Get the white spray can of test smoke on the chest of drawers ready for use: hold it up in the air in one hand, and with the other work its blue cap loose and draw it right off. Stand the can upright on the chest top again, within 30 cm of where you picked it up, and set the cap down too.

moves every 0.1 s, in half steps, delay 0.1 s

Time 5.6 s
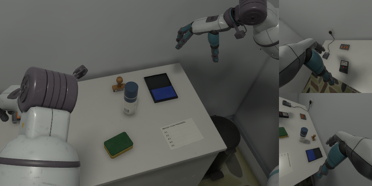C551 R565674446499600500410499543119t521486652i530630654m506630655e682686432 L443654347501600500590500457119t522514652i530370654m506370654e474650232

hold
R493498498t500503501i500497501m500496500 L508508506504500499500t500497501i500503501m500504500
R483496493500502500500t500507501i500493501m500493500 L520520514509498497500t500493501i500507501m500507500
R473496488t500510501i500490501m500490500 L534534524519498493500t500490501i500510501m500510500
R462494484500504500500t500510500i500490500m500490500 L547546532524498489500t500490500i500510500m500510500
R453492481500504500500t500510500i500491500m500489500 L558556537528496488500t500490500i500509500m500511500
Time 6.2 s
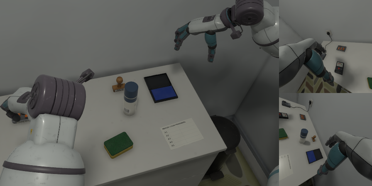C551 R560673443500600500411500545101t521497653i530618655m506620654e681678432 L450661352505599512591501458101t522503653i530382655m506380654e472658230

R446490479500504500500t500501500i500499500m500499500 L562562544531496487500t500496501i500502500m500502500e488562485
R441492476500504500500t500509501i500495500m500497500 L563564546533496486500t500485501i500509501m500505500
R436492474501506502500t500503500i500499500 L563566548535496486500t500498500i500501500m500502500
R433494473501506502500t500504500i500497500m500495500 L564568550535496486500t500498500i500501500
R433496473499506503500t500503500i500498500m500498500 L564568550533496486500t500489500i500508500m500506500
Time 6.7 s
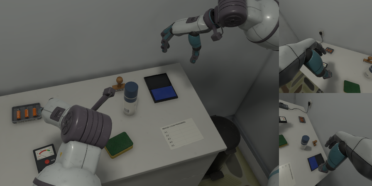C551 R546671438501600500413500549088t522505654i530613655m506614654e677658431 L466675364513591538592502462084t522492654i530389655m506387654e470672228

R433496473499506503500t500515500i500490500m500495500 L562568550533496486500t500503499i500498499m500501500e499582503
R434496474501506502500t500500499i500499500m500498500 L563568552535496486500t500496500i500502500m500502500e502586506
R433496473501506502500t500502500i500498500m500497500 L561568553535496486500t500509499i500495499m500497500e507592513
R432498471t500492500i500503500m500501500 L558570556533498486500m500498500e511600519
R433500473499504503500 L556572557533496486500e517606524
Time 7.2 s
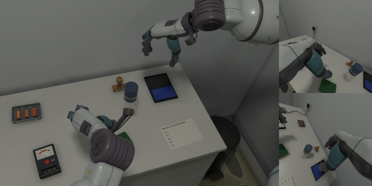C551 R529670431501600500415500553078t521510653i530608655m506609655e665636428 L483692379522573564594502466083t522492654i530389655m506389654e470694230

R436502476501506502500m500501500 L555572559533496486500e523610530
R441502478501506502500 L552570562536496487500e533616533
R448502478501504502500 L550570563534496488500e540620537
R455502480499504503500 L542564559528496490500e543608538
R462504484 L533556556519496493500e539582539
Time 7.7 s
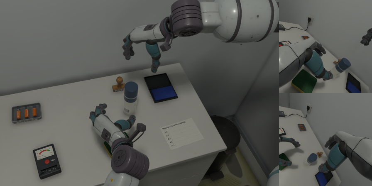C551 R513670425500600500418500557083t521506654i530609655m506610654e650622424 L497710396526549583595500470088t522496653i530388654m506388654e477723239

R470502487500502500500 L523542547511498496500e530554536
R475502490500502500500 L515532537e521532531
R483502493 L508520523e511518519
R492500496 Le505506509
L501502502
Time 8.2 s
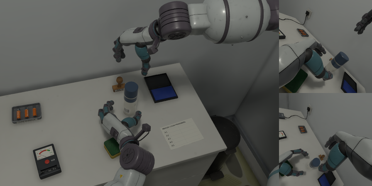C551 R507671422500600500419501558084t521506654i530609655m506610654e642617422 L501718406527542587596500471088t522496653i530388654m506388654e484736247

hold
Lt500499500i500502500
L501506508t500495500i500505500m500504500
L504514524t500494500i500506500m500505500
L510522541m500505500
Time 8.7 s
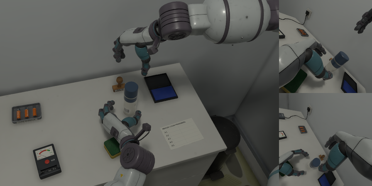C551 R507671422500600500419500558084t521506654i530609655m506610654e642617422 L502720408527542587596500471080t522492653i530392654m506391654e485737249

R501500502 L514526552t500496500i500503500m500501500e516510545
L514526552t500491500i500507500m500503500e516508545
L512524547t500498500i500502500m500501500e516510541
L510518535t500491500i500507500m500505500e516510533
L509512525t499500500i500502500m500502500e512506523
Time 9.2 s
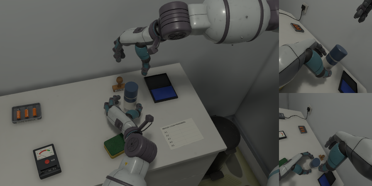C551 R507671422500600500419500558084t521506654i530609655m506610654e642618422 L505725420527542587596500470069t522486653i530398654m506394654e488739258

L506506517t499497500i500504500m500504500e507504514
Lm500505500
Lt500498500m500505500
L499500498t501494500i500505500m500502500
Lt501485498i500510499m500503499
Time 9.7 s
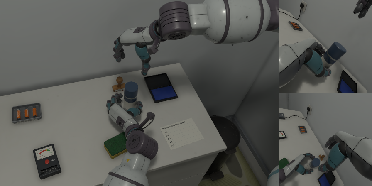C551 R507671422500600500419500558084t521506654i530609655m506610654e642618422 L506727423527542587596500471060t521482653i530403654m506401655e490740262

Lt502476496i500516498m500507498
Lt502473494i500518497m500511498
L500500500i500517497
Lt502476494i500519496m500509499
Lt502475494i500520496m500510499
Lm500510498
Lm500509498
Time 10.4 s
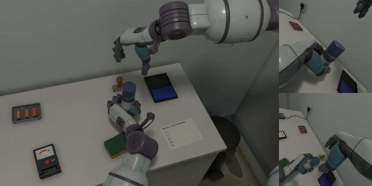C551 R507671422500600500419500558084t521506654i530609655m506610654e642618422 L506727422527542587596500471042t522472653i530411654m506407654e490740262

hold
L500492500
L500476500
L500456500e491474510
L500440500e486464514
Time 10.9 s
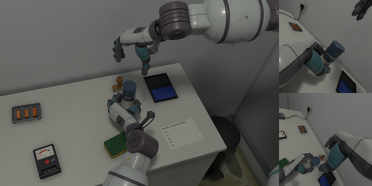C551 R507671422500600500419500558084t521506654i530609655m506610654e642618422 L506724422527542587596500471042t521472653i530411655m506407654e489739262

L502434499e486460514
L502440499e488464513
L500450500e489470512
L500464500e493478509
L500474500
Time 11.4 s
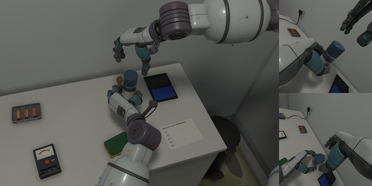C551 R507671422500600500419500558084t521506654i530609655m506610654e642618422 L506709422527542587596500471042t521472653i530411655m506407654e486730265

hold
hold
hold
R498516501t500501500m500498500 Lt503473493i499518495
R496532499t500504500i500497500m500495500
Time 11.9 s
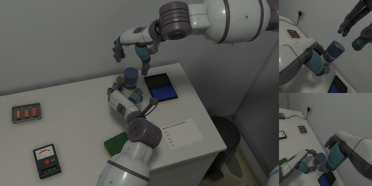C551 R507672422500600500419500558083t521506654i530609655m506610655e642618422 L506707422527542587596500471042t521472653i530411654m506407654e486729266

R494544502m500495500
R494546502m500496500
R496546501t500503500i500497500
R498540501i500499500
R500530500t500512499i500493499m500496499
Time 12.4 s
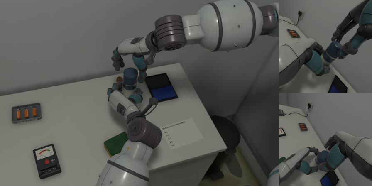C551 R505682422500600500419500558074t522510654i530605655m506604655e641620424 L506707422527542587596500471042t521472653i530411654m506407654e486729266

R500520500t500501500i500499500m500497500
R500510500t500501500i500497500m500495500
R501504497t500502500i500496500m500496500
Rt500510499i500493499m500498499
Rt499500500i500499500m500499500
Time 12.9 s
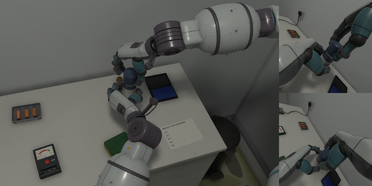C551 R505686422500600500419500558059t522519653i530598654m506598654e640621424 L506707422527542587596500471042t521472653i530411654m506407654e486729266

Rt500499500i500499500m500497500
Rt500498500i500496500m500496501
Rm500496500
Ri500495500m500496500
Ri500496500m500495500
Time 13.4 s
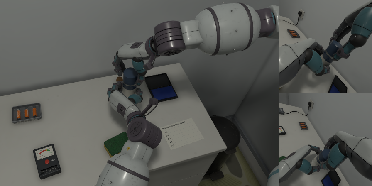C551 R505686422500600500419500558056t521518653i530594654m506594654e640621424 L506707422527542587596500471042t522472653i530411654m506407654e486729266

Ri500496500
Ri500496500m500496500
Ri500496500m500495500
Ri500496500
Ri500499500m500495500 Lt504473493
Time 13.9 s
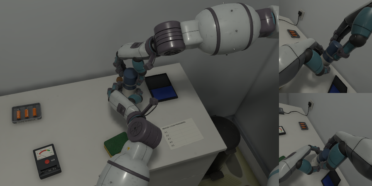C551 R505686422500600500419500558049t521518653i530588654m506587654e640621424 L506707422527542587596500471042t521472653i530411654m506407654e486729266

R500500500t500509499i500497499m500499499
Rt501521497i500490497m500496498
Rt502530494i500483496m500492497
Rt502529494i500482495m500490497
Rt503530494i500481495m500489497
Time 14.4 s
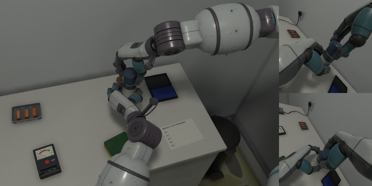C551 R505686422500600500419500558044t521522653i530586654m506586654e640621424 L506707422527542587596500471042t522472653i530411654m506407654e486729266

hold
Ri499481495
hold
R500498500500496500500
R500498500500488500500
R500496500501478502500
R501494502501472502500
R501490502500472500500
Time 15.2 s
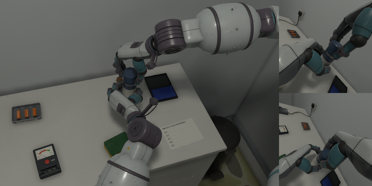C551 R505686422500600500414500551044t523522653i530586654m505585654e641623425 L506707422526542587596500471042t523472653i530411654m506408654e486729266

R498486501500476500500t498529494
R500482500498484501500
R502474499498490501500
R502464499
R499460498
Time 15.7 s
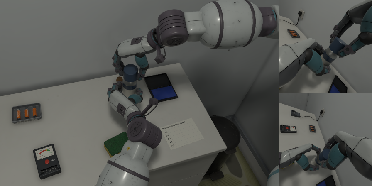C551 R505682422500600500406500534044t521521653i530586654m505585654e644627427 L506707422526542587596500471042t523472653i530411654m506408654e486729266

R499462498
R500472500
R501482502
R500492500 Lt501473493
hold
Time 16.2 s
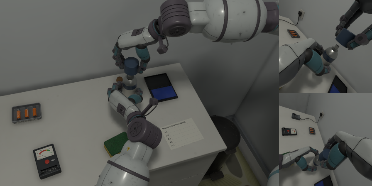C551 R505673422500600500406500534044t521521653i530586654m505585654e644624426 L506707422527542587596500471042t523472653i530411654m506408654e486729266

hold
R477500502 L500508500
R450500503 L500516500
R423504504 L498526501
R408510505 L497530499e504516492
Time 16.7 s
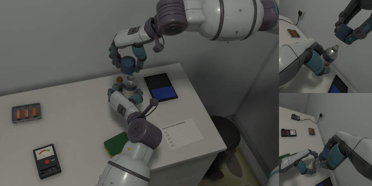C551 R501673423500600500406500534044t521521653i530586654m505585654e639622425 L506708423526542587596500471042t522472653i530411654m506408654e486730266

R400518505 L500532500e504516492
R396526507 L500530500e506516492
R398538504 L500530500e506518494
R404554504 L499530498e506518494
R415572506e418532497 L500528500e506516494
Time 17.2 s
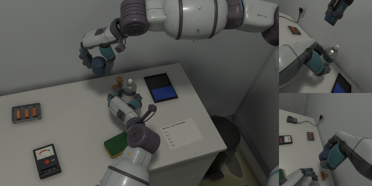C551 R475678424501600500406501534044t521521653i530586654m505585654e613618420 L506717423526542587596500471042t522472653i530411654m506408654e488734264

R428582506e430554512 L501522502e505512496
R443594507e443558514 L501522502e505512496
R455602505e455562516 L500520500e504512494
R468602501e467564520 L499516498e505510496
R479604501 L499514498e503508497
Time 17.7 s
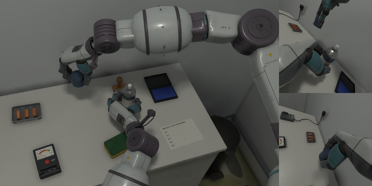C551 R457700426501600500406501534044t521521653i530586654m505585654e594631421 L506723423527542587596500471042t522472653i530411654m506408654e489738263

R488598502 L500512500e503506497
R494592500 L500510500e502506499
R496580499 L500508500e502504499
R498570501 L502510499e502504499
R500556500e498534511
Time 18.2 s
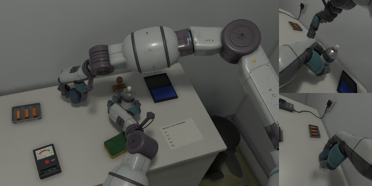C551 R453727426501600500406500534044t521521653i530586654m505585654e587643424 L506727423527542587596500471042t522472653i530411654m506408654e490740262

R502548499e502544516
R501538502e502534512 L500504500
R501528502
R500514500
R500512500
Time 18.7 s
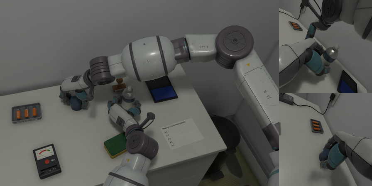C551 R453736426500600500406500534044t521521653i530585654m505585654e587650426 L506727422526542587596500471042t522472653i530411654m506408654e490740262

hold
R500512500
Rt501523496i499487497m501493498 Lt501480495i499514497m501506498
Rt500508499i500496499m501497499 Lt500493499i500505499m500502499
Rt500499500i500501500m500501500 Lt500501500i500499500m499500500
Lm500499500
hold
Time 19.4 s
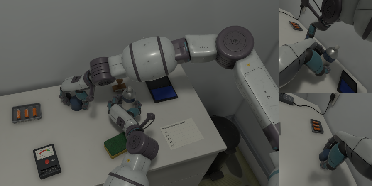C551 R453736426500600501406499534047t521519653i530586654m505586654e587650426 L506727422527542587596500471045t523474653i530410654m506407654e490740262

Rt500499500i500501500m500501500 Lt499500500i500499500m500499500
Rt500498500i500503500m500503500 Lt500502500i500497500m500497500
Rt501494500i500510500m500510500 Lt499508500i500493500m500493500
Rt501493500i500514501m501514500 Lt499510500i500492500m500493501
Ri500514501m501514500 Lt499507500i500495500m500496500
Ri500512500m501510500 Lt500502500m500500501
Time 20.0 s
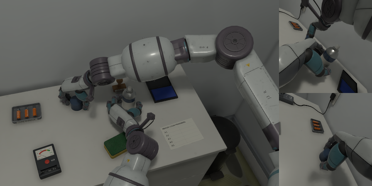C551 R453736426500600500406500534059t521515653i530593654m505595654e587650426 L506727422527542587596500471059t522481653i530403654m506400654e490740262

Rt500502500i499509500m500502500 Lm500502500
R499504503t500501500i499510500m500500501 L497500499t500501500i500498500m500500501
R499492503t500497500i500511500m500503501 L493494487t500505500i500495500m500496500
R500476500t500492500i500513499m500508500 L490486472t500508500i500491500m500492500
R499452498t500490500i500506500m500510500 L485474452t500510500i500490500m500490499e479488459
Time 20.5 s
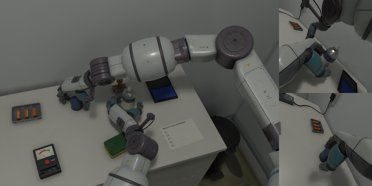C551 R453736426500600500406500534074t521512653i529609654m506604655e587650426 L506727421527542587596500471066t522485653i530399654m506399655e490740261

R499432498t500490500i500503500m500510500 L482462436t500511500i500489500m500489500e473480446
R497416499t500490500i500503501m500509500 L478450425t500511500i500489500m500489500e469472437
R493408498t500489500i500507501m500509500 L477442421t500511500i500489500m500489500e470466432
R490410497t500490499i500509500m500510500 L478438425t500511500i500491500m500490500e471462436
R490418495t500491499i500509499m500511500 L479438433t500510499i500495501m500490500e474460443
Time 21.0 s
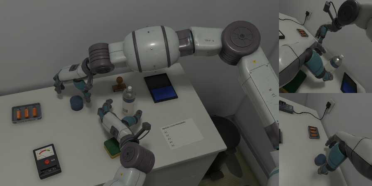C551 R452718426500600500406500534105t521495653i529621655m506619654e589643425 L500716405526542587596500471100t521502653i530381655m506381655e483735246

R490434497 L483448446t500508499i500497501m500492500e478466455
R492450496 L489458462i500495499e484474467
R496474499 L495480480e492484484
hold
hold
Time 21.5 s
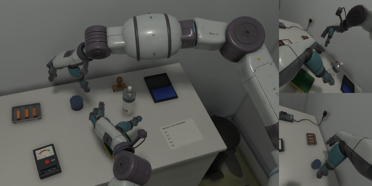C551 R450702425500600500406500534119t521486652i530630654m506630655e588638422 L497704392526542587596500471119t521514652i530372654m506370655e478728236

L499500503
hold
hold
hold
L500500500
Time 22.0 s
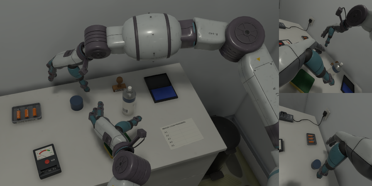C551 R450702425500600500406500534119t521486652i530630654m506630655e588638422 L497704392527542587596500471119t521514652i530371654m506370655e478727236

hold
hold
hold
hold
hold
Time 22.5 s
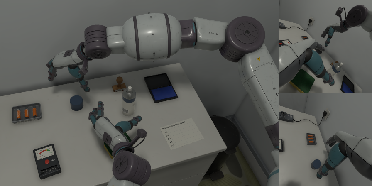C551 R450702425500600500406500534119t521486652i530630654m506630655e588638422 L497704392527542587596500471119t521514652i530371654m506370655e478727236

done
